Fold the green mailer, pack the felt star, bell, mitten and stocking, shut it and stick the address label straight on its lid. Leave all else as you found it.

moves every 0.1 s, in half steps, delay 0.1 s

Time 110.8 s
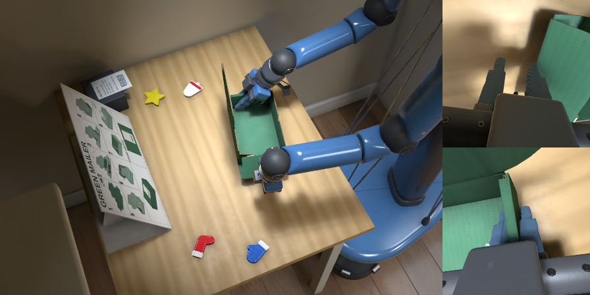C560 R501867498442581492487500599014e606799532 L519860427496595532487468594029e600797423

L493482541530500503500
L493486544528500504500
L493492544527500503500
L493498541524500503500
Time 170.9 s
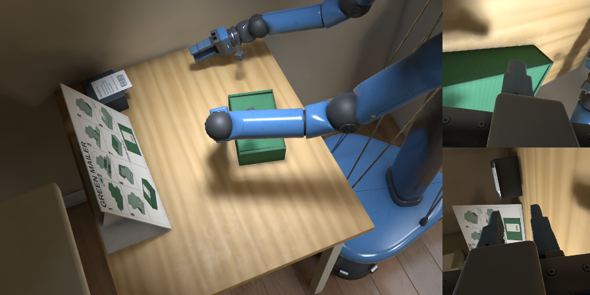C560 R463851539406526479525597508036e587796539 L490847467503582557482445581000e566781430

hold
hold
R501498499500500500500
hold
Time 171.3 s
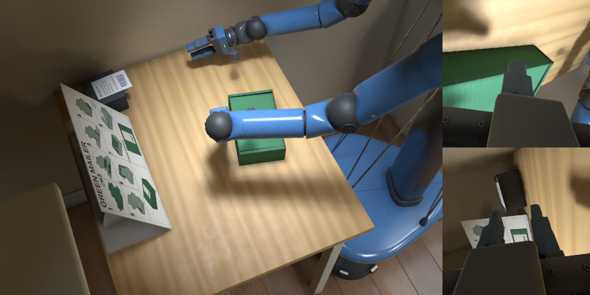C560 R462851540405526482525597505036e587796539 L490847467503582557482445581000e566781430

hold
hold
hold
B503496504
B510489512
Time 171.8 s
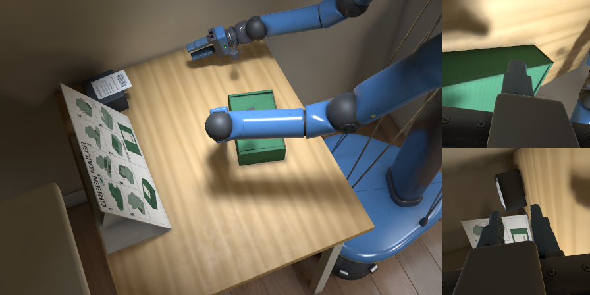C560 R462851540405526481525597506036e586796539 L489846467503582557482445581000e565781430

B517482521
B523476528
B527472533
R494504503 B531468536
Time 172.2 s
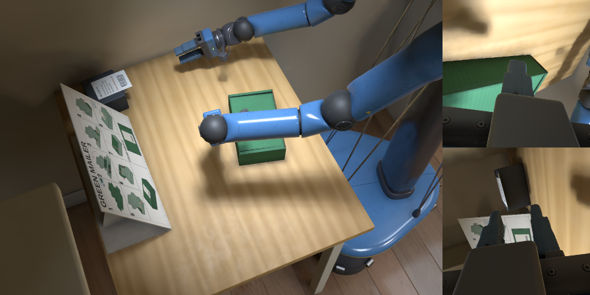C560 R447851534407526474525597508036e571796544 L481846464498582557476445580000e560781434

B532467538
B531468538
B529471536
B525474532
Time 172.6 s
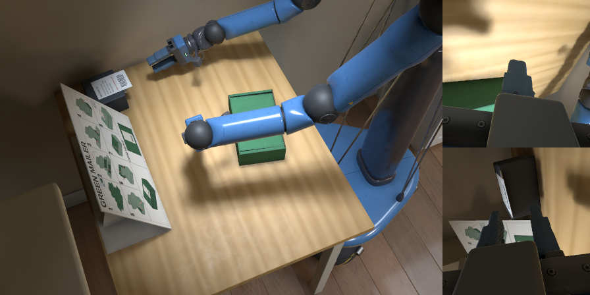C560 R426851525411526463524597510036e549796549 L468847459492582556466445576000e550781438

B520478526
B515484518
B508492510
hold
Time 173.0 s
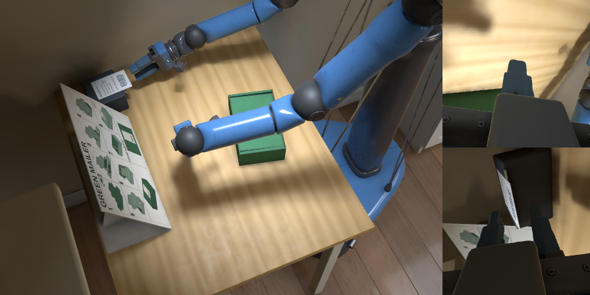C560 R416851519413526458524596512036e537796550 L462847456489582555462445574000e545781439

hold
hold
hold
hold
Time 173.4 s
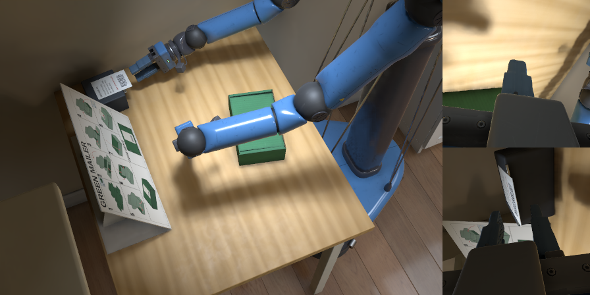C560 R418850518413526458523597512036e538796550 L463846455488582556462445574000e546781439

hold
hold
hold
hold
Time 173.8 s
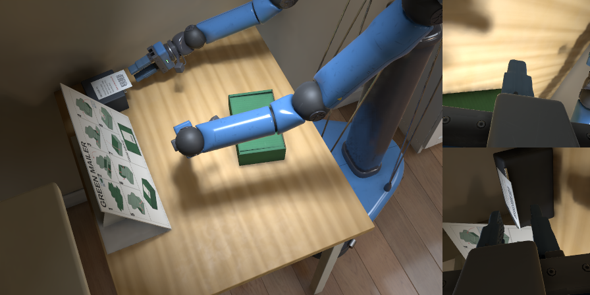C560 R417851519413526458523597512036e537796550 L462847456489582556462445574000e546781439

hold
R483500493
R467500487
R465500485499500499500
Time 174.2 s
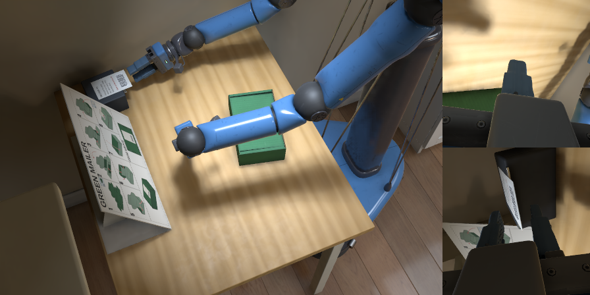C560 R414850517413526458523597512036e533795549 L463846455488582556462445574000e546781439

R472502487
R485500492
hold
hold
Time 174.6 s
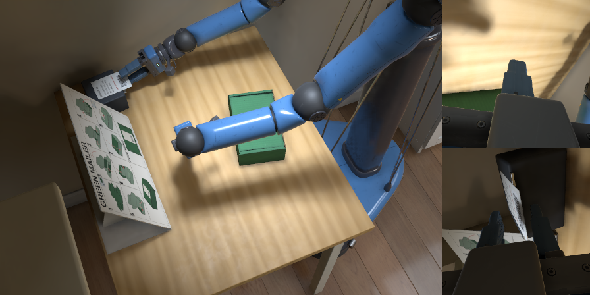C560 R410851515413526458524597511036e528793548 L462847455489582556462445574000e546781439

R501498501500500500464
hold
hold
hold
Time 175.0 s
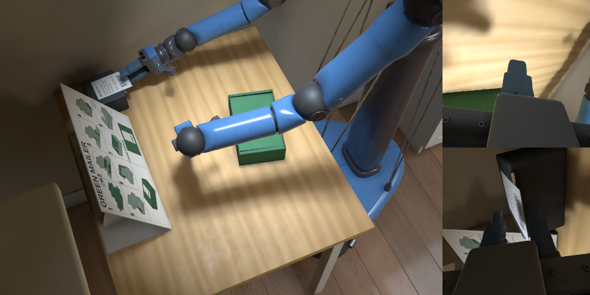C560 R410851516413526458524596511017e528793548 L463847455489582556462445574000e546781439

hold
hold
hold
R501486499502500496500
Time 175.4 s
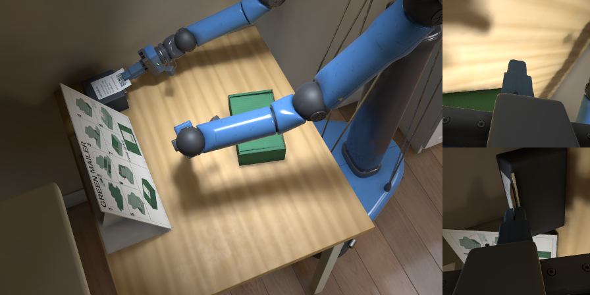C560 R410851516413526458524597511000e528793548 L463847455489582556462445574000e546781439

R501472499503500492500
R501466499503500492500
R501460501505500493500
R501460501505500493500
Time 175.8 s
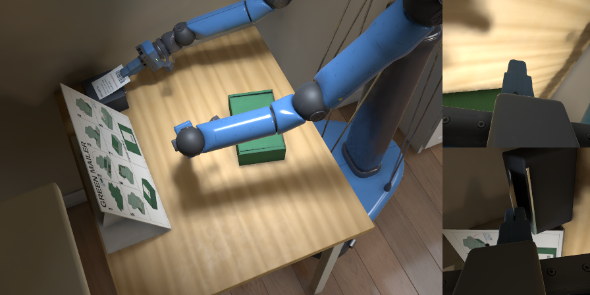C560 R410844515415533458529595514000e533795549 L463846455489582556462445574000e546781439

R500460500503500492500
R500450500503500492500
R501440501505500490500
R503450503505502490500
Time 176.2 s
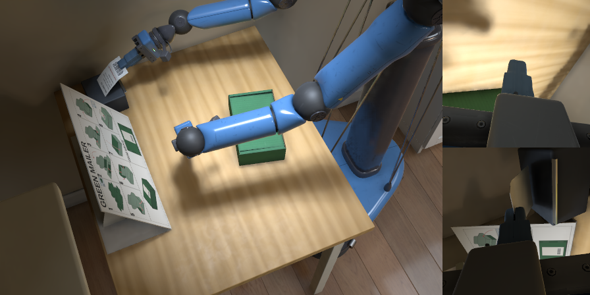C560 R410831516418540460536592518000e537796549 L462847455489582556462445574000e546781439

R503464503502502493500
R501482501500500497500
hold
hold
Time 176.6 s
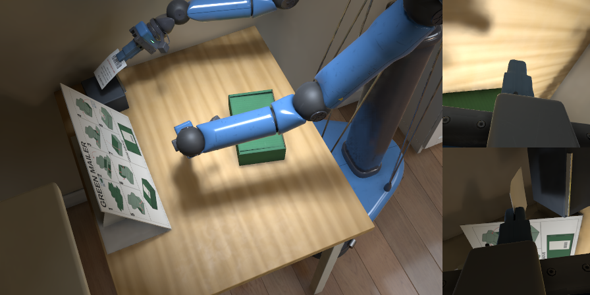C560 R410828516418542461538591518000e537796549 L463846455489582556462445574000e546781439

hold
L501500499497500500530
R501498499 L505500490490500498500
L508498479482502498500
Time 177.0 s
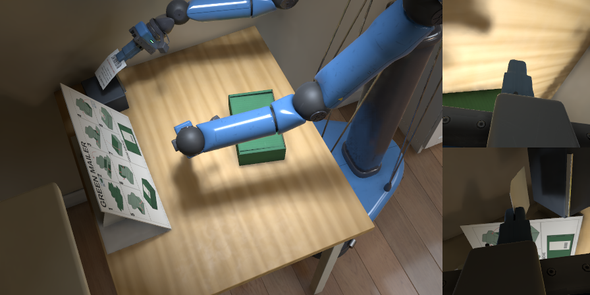C560 R410828516418542461538591518000e537796549 L463847454489584553462448576000e546782440

L510498469470502497500
L513500464462502496500
L514500461461504495500
L514498461463504495500
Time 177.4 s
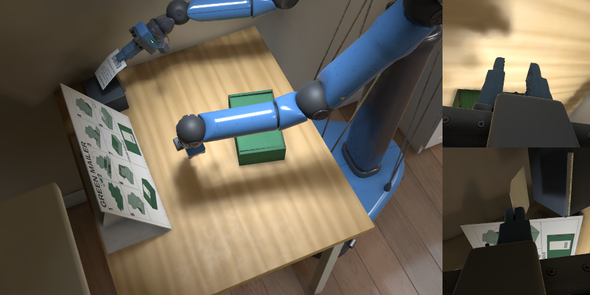C560 R410828516418542461538591518000e537796549 L466846446493596526463473589030e549784442

L510498469470502497500
L508498479479500497500
L503498489487500498500
hold
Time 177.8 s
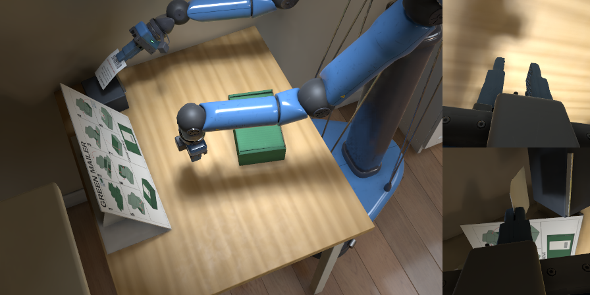C560 R410828516418542461538591518000e537796549 L467846442495599513463486592030e550785444

hold
hold
B499501499
B494506494
B486513488
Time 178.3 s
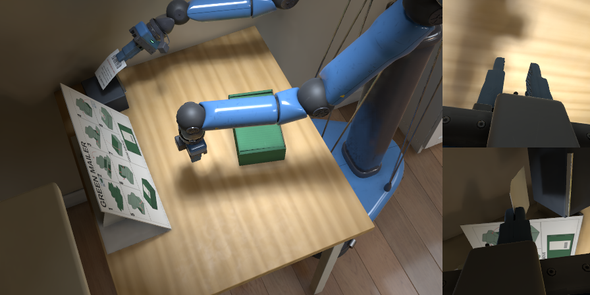C560 R411828517418543461539591518000e539796549 L467846442495599513463487592030e550785444

B479521483
B473527479
B468531475
B465535471
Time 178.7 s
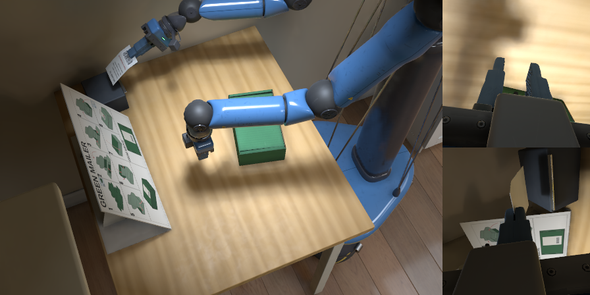C560 R427828522416542466539591515000e556796546 L478846444496599513469486594030e561784441

B463537469
B463538468
B463537469
B465536470
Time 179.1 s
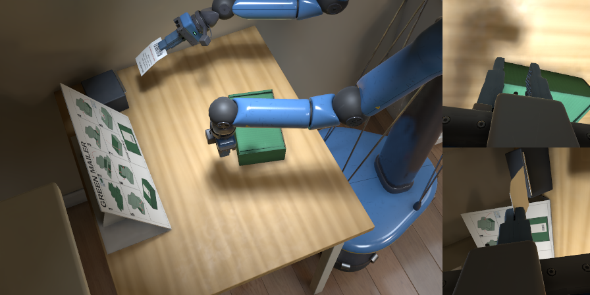C560 R448828528413542474541591512000e581796539 L492846445497599513477486596030e576785434

B468533473
B472528476
B477523481
B483517486
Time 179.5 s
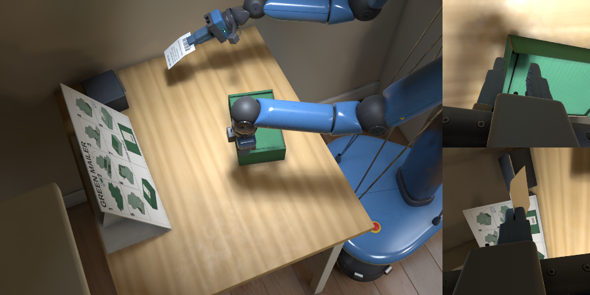C560 R468827531411542481541591509000e600796533 L506846445498599514485486598030e587785428

B490510491
hold
hold
hold
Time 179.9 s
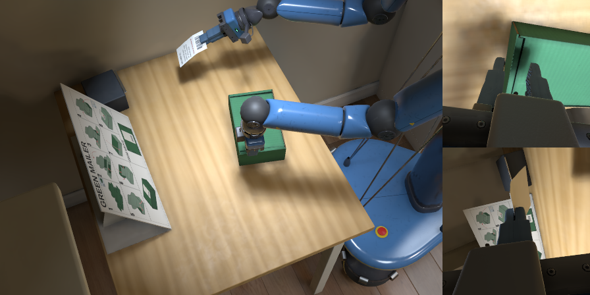C560 R473828532411542483541591508000e604796531 L509846445498599514487486598030e589785427

hold
hold
hold
hold
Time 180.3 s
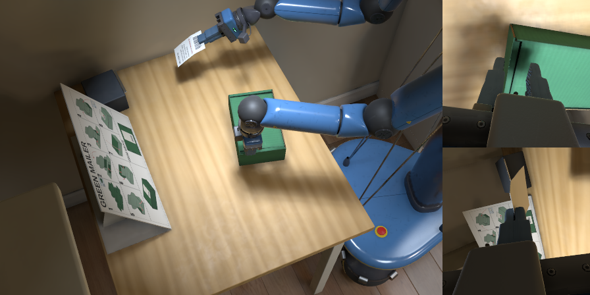C560 R472828532411542483542591508000e604796531 L508846446498599513487486598030e588785427

hold
hold
hold
R514500482
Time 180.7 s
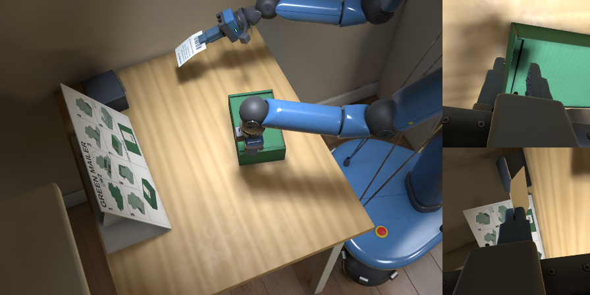C560 R472828532411542483542591508000e604796531 L508846446498599513487486598030e589785427

R533500462500502500500
R549500443 L504498499
R558500430500502500500
R565502420
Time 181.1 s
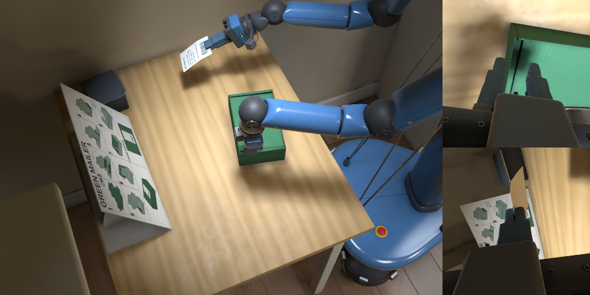C560 R480828522411543484542590507000e614798528 L509846446498599514487486598030e589785427

R570502416500502500500
R571504415500504500500
R570504413
R572502412499502501500
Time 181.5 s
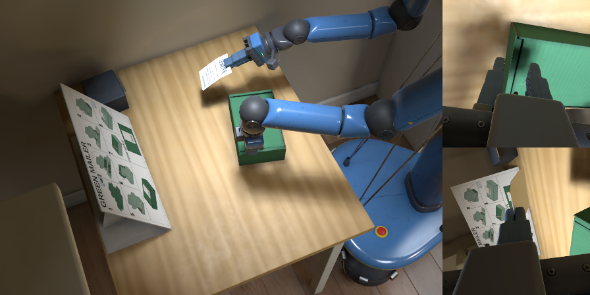C560 R498829501411543486542590507000e628800528 L509846446498599514487486598030e589785427

R571502415499504501500
R564502421
R553502434500502500500
R543504449500502500500
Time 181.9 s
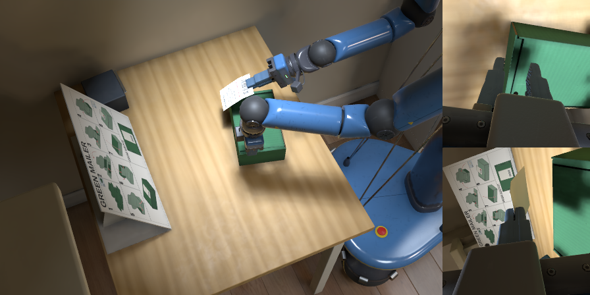C560 R511829485410542488542591506000e634799531 L509846446498599514487486598030e589785427

R529502463
R515500481
hold
hold
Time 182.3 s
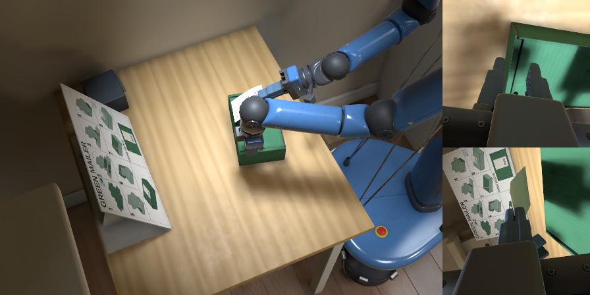C560 R516830479410542489542591505000e634799532 L509846446498599514487486598030e589785427

hold
R500520500
R500538500 L500500503
R506532500 L499500514
